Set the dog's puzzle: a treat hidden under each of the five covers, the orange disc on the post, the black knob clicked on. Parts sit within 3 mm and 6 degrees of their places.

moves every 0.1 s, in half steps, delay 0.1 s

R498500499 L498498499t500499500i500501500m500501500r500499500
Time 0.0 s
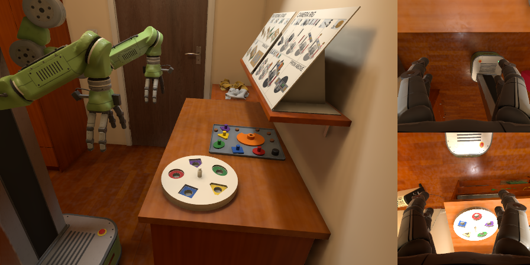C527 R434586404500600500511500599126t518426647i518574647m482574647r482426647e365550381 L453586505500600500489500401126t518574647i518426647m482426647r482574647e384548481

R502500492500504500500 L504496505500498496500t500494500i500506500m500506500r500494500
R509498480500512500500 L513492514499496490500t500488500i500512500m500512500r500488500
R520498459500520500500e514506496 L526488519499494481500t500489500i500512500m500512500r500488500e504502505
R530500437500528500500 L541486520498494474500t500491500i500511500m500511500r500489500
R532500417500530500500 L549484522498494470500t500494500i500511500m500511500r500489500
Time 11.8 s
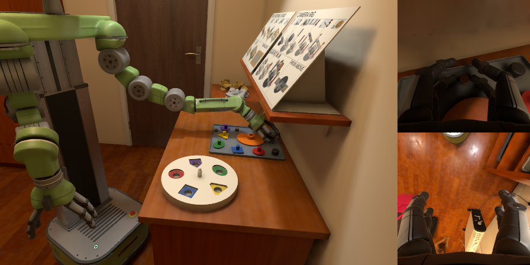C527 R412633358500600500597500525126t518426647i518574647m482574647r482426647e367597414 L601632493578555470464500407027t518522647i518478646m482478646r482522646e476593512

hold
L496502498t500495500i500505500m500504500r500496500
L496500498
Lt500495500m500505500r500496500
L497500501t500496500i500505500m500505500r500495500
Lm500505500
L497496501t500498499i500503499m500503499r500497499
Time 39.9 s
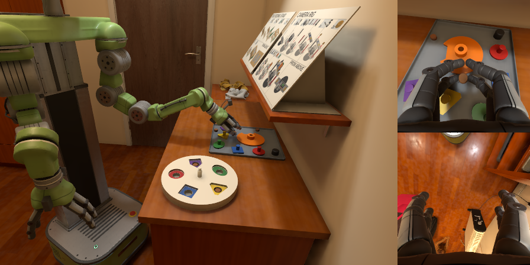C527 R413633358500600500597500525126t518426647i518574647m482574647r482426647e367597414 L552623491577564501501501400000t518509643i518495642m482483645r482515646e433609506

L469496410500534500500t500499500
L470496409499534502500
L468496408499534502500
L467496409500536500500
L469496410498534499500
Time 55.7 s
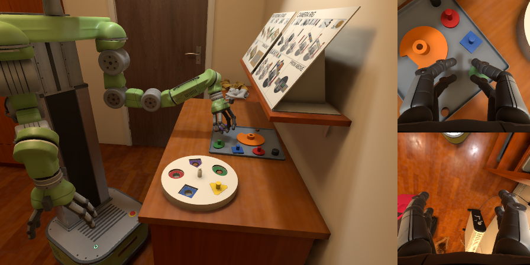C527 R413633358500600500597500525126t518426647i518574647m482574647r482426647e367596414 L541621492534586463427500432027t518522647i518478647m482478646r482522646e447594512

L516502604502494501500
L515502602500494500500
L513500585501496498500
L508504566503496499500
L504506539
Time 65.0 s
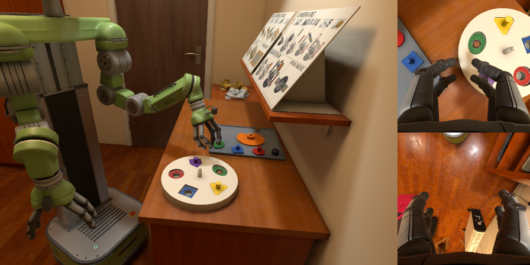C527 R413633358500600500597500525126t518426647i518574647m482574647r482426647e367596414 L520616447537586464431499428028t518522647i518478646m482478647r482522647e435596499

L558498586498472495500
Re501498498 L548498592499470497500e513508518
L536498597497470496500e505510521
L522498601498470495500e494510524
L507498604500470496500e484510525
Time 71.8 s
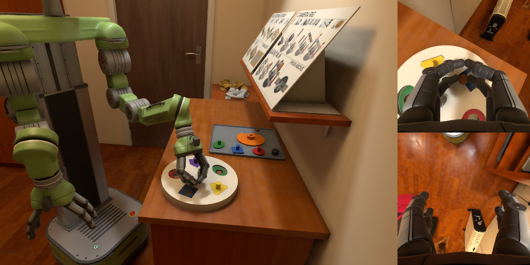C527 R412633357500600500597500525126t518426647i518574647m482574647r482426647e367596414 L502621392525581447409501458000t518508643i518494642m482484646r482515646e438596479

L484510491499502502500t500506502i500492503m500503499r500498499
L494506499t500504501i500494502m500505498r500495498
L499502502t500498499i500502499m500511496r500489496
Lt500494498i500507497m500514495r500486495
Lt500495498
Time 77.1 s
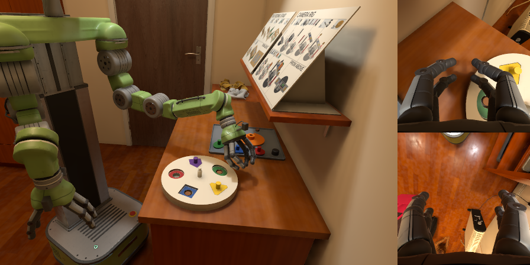C527 R413633358500600500597500525126t518426647i518574647m482574647r482426647e367596414 L550620419538574445418500443028t518522646i518478646m482478647r482522647e459591487

L578500570494486494500
L572500576494486494500
L567500582495484493500
L560500585497484494500
L552500588496486495500
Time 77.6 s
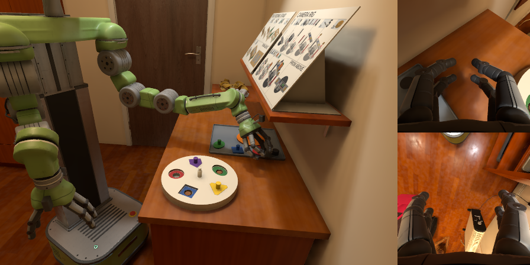C527 R413633358500600500597500525126t518426647i518574647m482574647r482426647e367596414 L572621439549569447426500432028t518522646i518478646m482478647r482522647e468588494

L547498594494486494500
L538500598495486493500
L530500600497486494500
L520500602497486494500
L514498603497488494500
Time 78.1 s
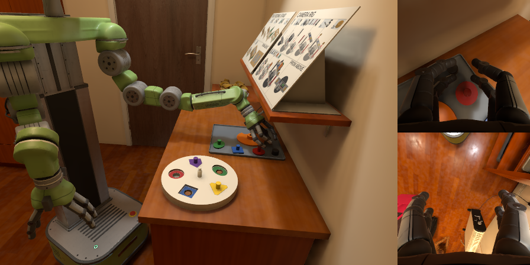C527 R413633358500600500597500525126t518426647i518574647m482574647r482426647e367596414 L585621466558564451436500424028t518522646i518478646m482478647r482522647e472589505

L506500606496488495500
L502500606496488495500
Re501498498 L502502606497488494500e491520541
L502500606497490494500
L500502605497490496500
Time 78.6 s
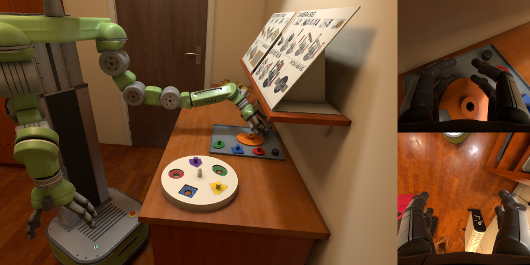C527 R413633358500600500597500525126t518426647i518574647m482574647r482426647e367596414 L588621495567559455445500417028t518522646i518478646m482478647r482522647e469593517

L500502600497490496500
L501502585499492497500
L501504564499494497500
L500508538
L498510520
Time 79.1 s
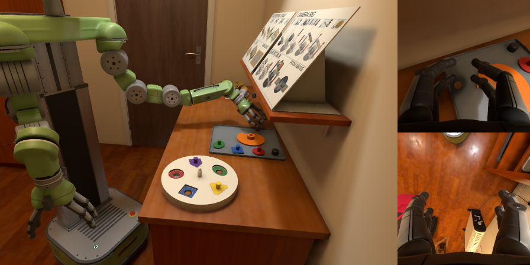C527 R413633358500600500597500525126t518426647i518574647m482574647r482426647e367596414 L589623520572556459451499413028t518522646i518478646m482478647r482522647e469593527

L497504505
hold
hold
hold
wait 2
L497496496
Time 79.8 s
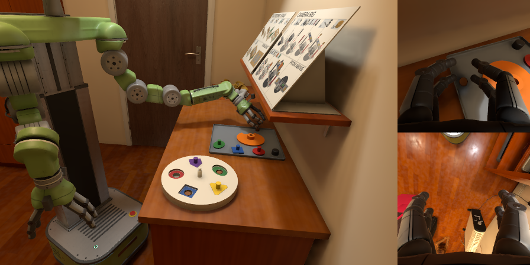C527 R413633358500600500597500525126t518426647i518574647m482574647r482426647e367596414 L589625522572556459451499413028t518522646i518478646m482478647r482522647e469593528

hold
hold
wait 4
L495500493502494501500
L493502487503488504500
L493502483503482506500
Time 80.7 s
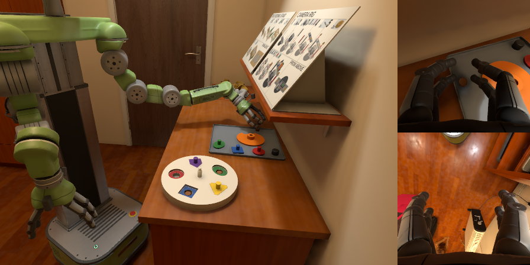C527 R413633358500600500597500525126t518426647i518574647m482574647r482426647e367596414 L589625522573556461453500412028t518522646i518478646m482478647r482522647e468594527

L496502482503478506500
L497502480503478506500
L497502485503478506500
L497506489503482506500
L498508495502490505500
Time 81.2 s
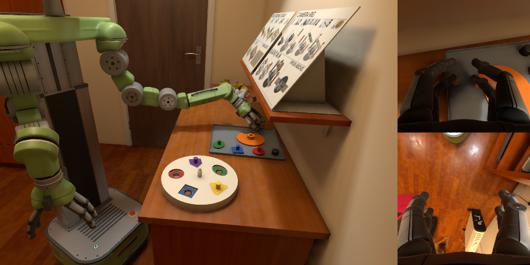C527 R413633358500600500597500525126t518426647i518574647m482574647r482426647e367596414 L588626517575562477471500404028t518522646i518478646m482478647r482522647e465596521

L498510499495500504500
L497508501492506502500
L496502503495506502500
L497500501
L504500493
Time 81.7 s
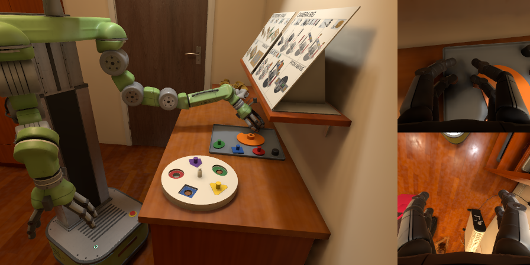C527 R413633358500600500597500525126t518426647i518574647m482574647r482426647e367596414 L588628517573564476472496404028t518522646i518478646m482478647r482522647e466595521

L509500484
L511500483m500499500
L511500483
L511500483
L511500483
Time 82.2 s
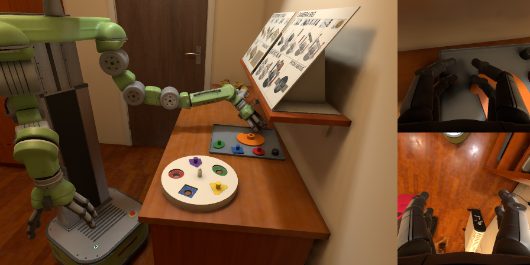C527 R413633358500600500597500525126t518426647i518574647m482574647r482426647e367596414 L591629514573564476472496404028t518522646i518478646m482478646r482522647e469593520

L511500483
L511500483
L511500483m500499501
L510498482
L510498482
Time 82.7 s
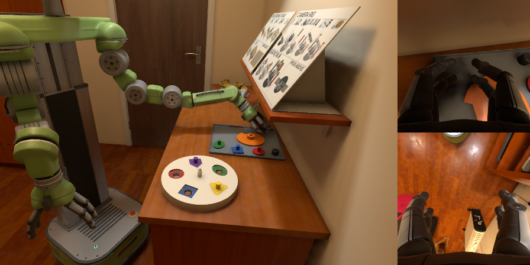C527 R413633358500600500597500525126t518426647i518574647m482574647r482426647e367596414 L594629509573564476472496404028t518522646i518478646m482478646r482522647e472591518

L510500485
hold
L501494498
L498486499
L498478504501500498500
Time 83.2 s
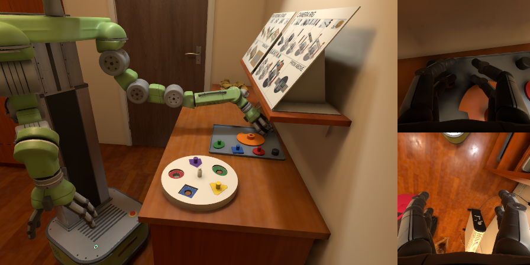C527 R413633358500600500597500525126t518426647i518574647m482574647r482426647e367596414 L597629506573564476472496404028t518522646i518478646m482478647r482522647e474589516

L503476520504496497500
L509480534508490498500
L506488526
hold
hold
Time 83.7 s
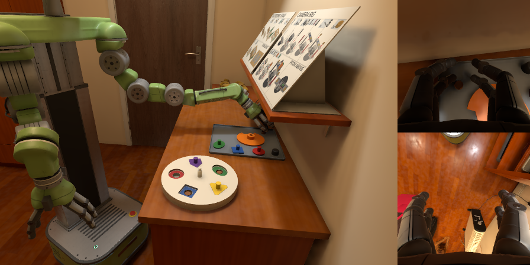C527 R413633358500600500597500525126t518426647i518574647m482574647r482426647e367596414 L598625511574564481476500403028t518522646i518478646m482478647r482522647e474587517

hold
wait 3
L493504508
L489514512
L490522510
L492526507
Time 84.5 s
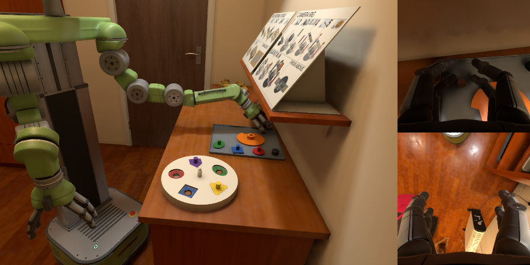C527 R413633358500600500597500525126t518426647i518574647m482574647r482426647e367596414 L597627513574564481476500403028t518522646i518478646m482478647r482522647e474589518

L494524503
L497518501t500498500i500502500m500504499r500497500
Lt500495500i500505500m500506499r500495500
Lm500506500
Lt500495500i500505500m500505500r500495500
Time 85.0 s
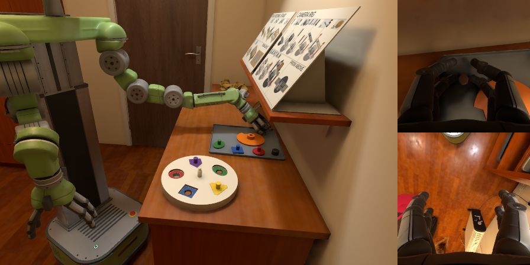C527 R413633358500600500597500525126t518426647i518574647m482574647r482426647e367596414 L597632514574564481476500403022t518519646i518481646m482481646r482520647e473591518

Lt500499500i500502500m500501500r500498500
Lt500498499i500504498m500505498r500494498
L498496499t500495498i500509497m500510496r500490496
L496478498t500491496i500513494m500514494r500485494
L493456492t500493497i500510496
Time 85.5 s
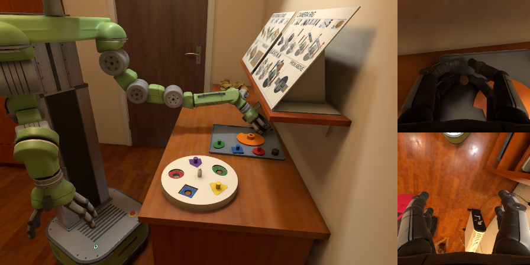C527 R413633358500600500597500525126t518426647i518574647m482574647r482426647e367596414 L596631514574564481476500403008t518513645i518489644m482484646r482517646e473591518

L479442468500504500500m500513495
L465442442500508500500
L456454426500512500500t500499500
L450472416500516500500
L449486410500518500500e467524473
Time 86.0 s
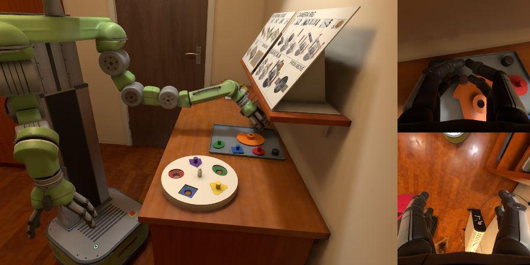C527 R413633358500600500597500525126t518426647i518574647m482574647r482426647e367596414 L589619501573564477469500405000t518509643i518495642m482485645r482516646e468591514

L447494409500520500500e467524473
L444498410500522500500e468520476
L443498412498524499500e469518478
L440498415499524502500e468516480
L436498417499524502500e468516480
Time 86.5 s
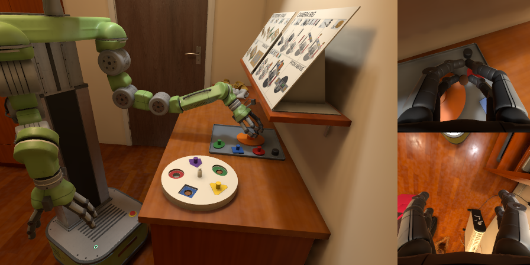C527 R413633358500600500597500525126t518426647i518574647m482574647r482426647e367596414 L574617476568564463452501413000t518509643i518495642m482485645r482516646e458597507

L431498421500524500500e466516484
L429500425500526500500e464516487
L426500428497526501500e464514487
L421500432497526501500e465514490
L419500435500526500500e464514492
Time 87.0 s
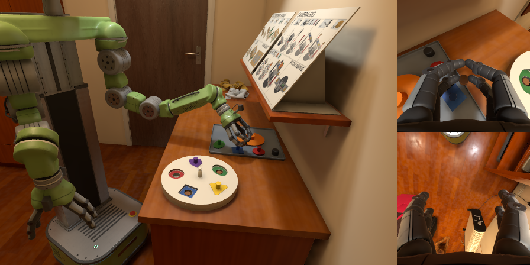C527 R413633358500600500597500525126t518426647i518574647m482574647r482426647e367596414 L554618455557564449433500425000t518509643i518495642m482485645r482516646e448601503

L418500437500526500500
L414498440499526502500
L413500443499526502500
L412500445499526502500
L411500447499524502500
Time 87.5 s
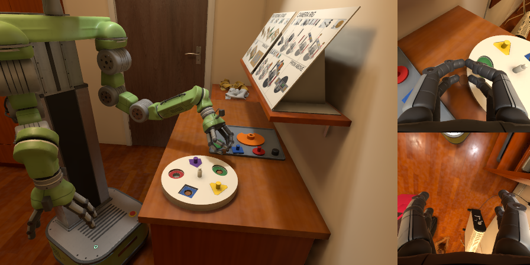C527 R413633358500600500597500525126t518426647i518574647m482574647r482426647e367596414 L531618438544564437418501443000t518509643i518495642m482485645r482516646e437605502

L410500448500524500500
L409500450500524500500
L407500449499522502500
L407502449499520502500
L411504449499518502500
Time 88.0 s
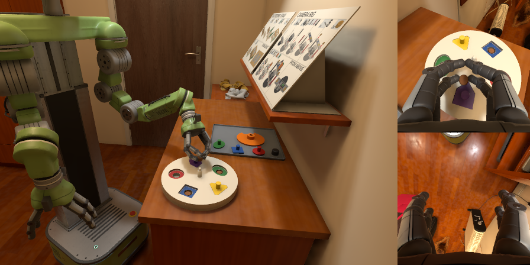C527 R412633358500600500597500525126t518426647i518574647m482574647r482426647e367596414 L506618424531565430408501461000t518509643i518495642m482485645r482516646e426607502

L414508453499518502500
L430512462500514500500
L449514472498510499500
L469516485
L487518495499502502500
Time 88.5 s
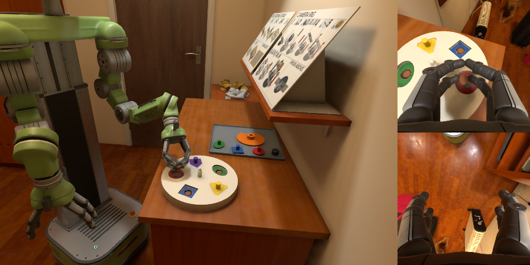C527 R412633358500600500597500525126t518426647i518574647m482574647r482426647e367596414 L487621413522564427404501472000t518509643i518495642m482485645r482516646e418609504

L496510500
hold
L499500502
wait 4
L501500503
hold
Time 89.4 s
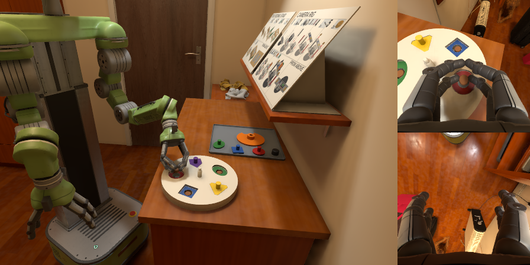C527 R412633358500600500597500525126t518426647i518574647m482574647r482426647e367596414 L486623413521564426404500472000t518509643i518495642m482485645r482516646e417609505

hold
L499498502
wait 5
L498506504
L495514504i500501500
L496510503t500502501i500497502m500508498r500491497
Lt500509503i500489504m500499500r500499500
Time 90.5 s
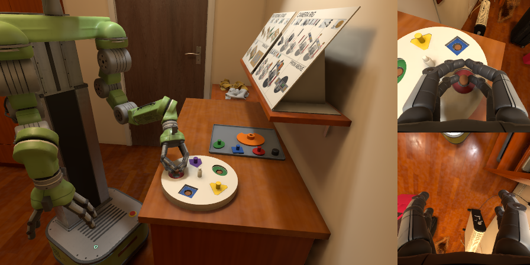C527 R412633358500600500597500525126t518426647i518574647m482574647r482426647e367596414 L486625413521564426404500472000t518509643i518495642m482485645r482516646e416610505

Lt500513503i500485504m500494501r500505501
L499500502i500486503m500494501r500506501
Lm500494501
Lm500497500
Lm500499500r500501500
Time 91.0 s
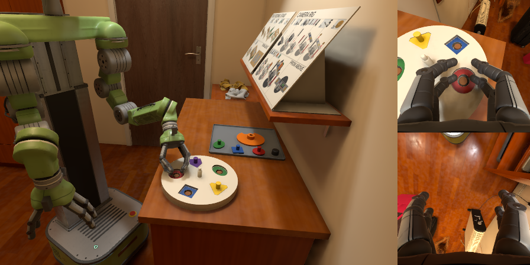C527 R412633358500600500597500525126t518426647i518574647m482574647r482426647e367596414 L486625413521564426404500472026t518521647i518479646m482479647r482521647e416610505

hold
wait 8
L504478505
L512458511e515492492
L534454530504494500500e525488488
L558460548508488502500
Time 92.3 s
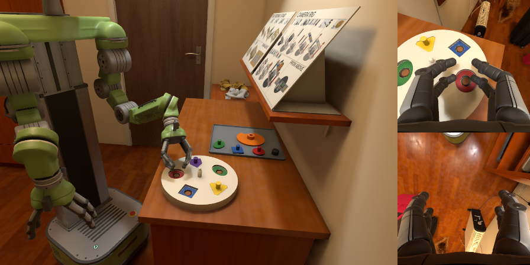C527 R412633358500600500597500525126t518426647i518574647m482574647r482426647e367596414 L488620415522564427404500472028t518522647i518478646m482478647r482522647e417609504

L575474559509484505500
L579486564511482504500
L578492565511482504500
L579496564513480505500
L581500565513478505500
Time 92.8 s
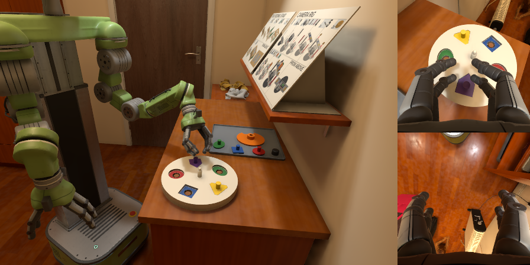C527 R413633358500600500597500525126t518426647i518574647m482574647r482426647e367596414 L510615432529572437410500457028t518522647i518478646m482478647r482522647e427604502

L579498564512476507500
L579498564514476508500
L579498564512478507500
L581500565512478507500
L579502564512480507500
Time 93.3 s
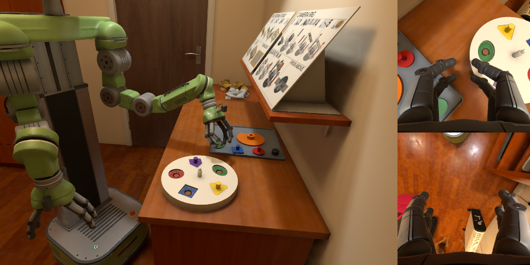C527 R413633358500600500597500525126t518426647i518574647m482574647r482426647e367596414 L532615450535581453420499439028t518522647i518478646m482478647r482522647e442596501

L579506564511482506500e561478501
L577512560508484507500e557482504
L560520549505488503500
L541524534504492502500
L520524518
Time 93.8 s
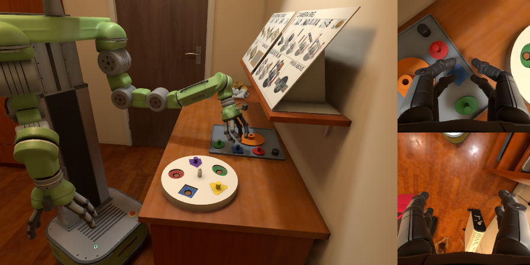C527 R413633358500600500597500525126t518426647i518574647m482574647r482426647e367596414 L552619465535586464429499429028t518522647i518478646m482478647r482522647e457590502

L506518506501498498500
L499512502
hold
hold
L498498499
hold
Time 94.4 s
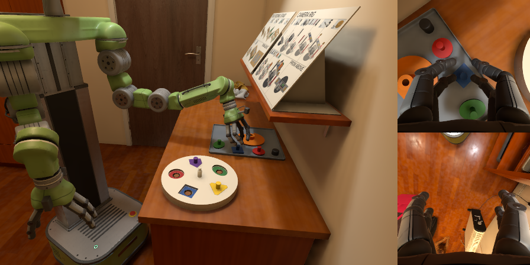C527 R413633358500600500597500525126t518426647i518574647m482574647r482426647e367596414 L554623467536587465430500428028t518522647i518478646m482478647r482522647e459591503

hold
L498498499
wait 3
L498512499
L501528498
L501532498
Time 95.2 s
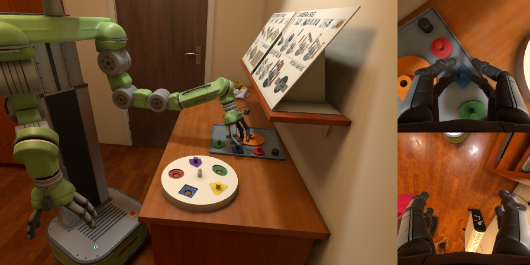C527 R413633358500600500597500525126t518426647i518574647m482574647r482426647e367596414 L554625467536587465431500428028t518522647i518478646m482478647r482522647e459591502

L500524500t500497500i500503500m500503500r500497500
L497514501t500495500i500505500m500505500r500495500
L497504501t500495500m500505500r500495500
Lt500495500i500505500m500505500r500494500
Lt500499500i500501500m500502500r500498500
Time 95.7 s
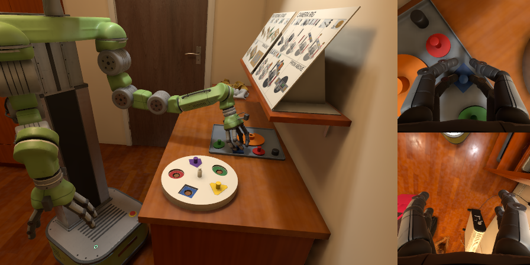C527 R413633358500600500597500525126t518426647i518574647m482574647r482426647e367596414 L554630466536587465431500428019t518517647i518482646m482482647r482518647e458594502

Lt500488495i500517493m500517493r500482493
Lt500499500i500502500m500502500r500498500
Lt500492497i500512496m500513495r500487495
L498494499t500486493i500520489m500527486r500473485
L498478499t500503501i500495502m500501500r500500501
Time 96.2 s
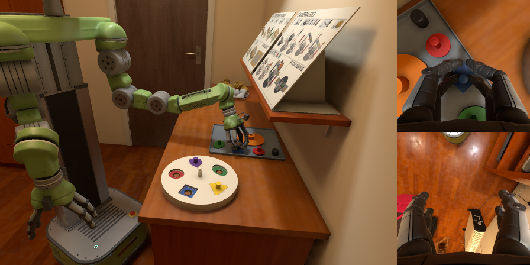C527 R413633358500600500597500525126t518426647i518574647m482574647r482426647e367596414 L554630466536587465431500428000t518509644i518493644m482486646r482513646e458594502

L498458492t500507503m500500501r500501501
L492444468500502500500
L488442443500506500500
L485454423500508500500m500501500
L483470411500510500500
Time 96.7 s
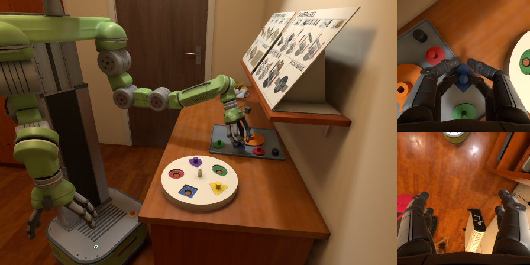C527 R413633358500600500597500525126t518426647i518574647m482574647r482426647e367596414 L553618457535586464429500430011t518514646i518486646m482485647r482515647e459588499

L481484405500514500500
L479492404500516500500m500502499r500499499
L474498406500514500500
L467498407498514499500m500503499
Re501498498 L456498410498516499500r500498499e493502462
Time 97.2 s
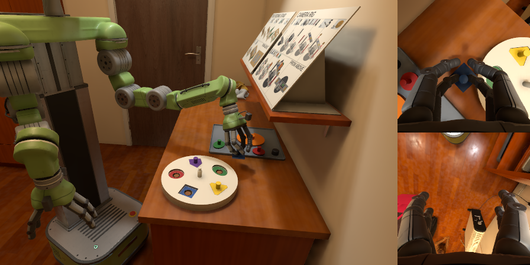C527 R413633358500600500597500525126t518426647i518574647m482574647r482426647e367596414 L547616431530587461420500440012t518514646i518486646m482485647r482515647e461583488

L448496415498518499500e489502466
L439498424500518500500e482502470
L432500429500516500500r500497499e475506475
L425500436500516500500e469510478
L419498444500516500500e466510484
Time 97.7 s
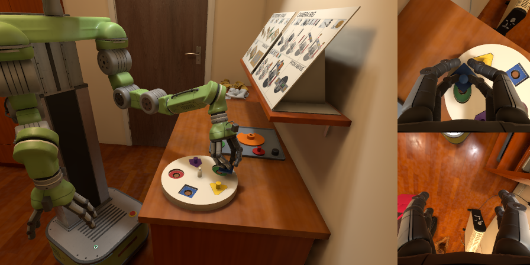C527 R412633358500600500597500525126t518426647i518574647m482574647r482426647e367596414 L531616408524587456412501453012t518514646i518486646m482486647r482515647e456584479

L413500450499514502500e463512489
L412500452499514502500e463514489
L414506453499512502500m500503499e463514489
L419510456500512500500r500496499e465514490
L434516466500510500500e472514494
